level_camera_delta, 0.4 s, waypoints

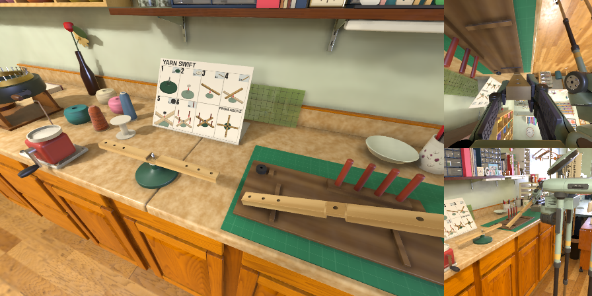R 382 257 142, -69 61 39, -49 0 -87, 32. Base. Camera 446, 0 61 80, 100 0 0

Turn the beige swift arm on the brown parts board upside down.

R527565512474492451497 B500500500
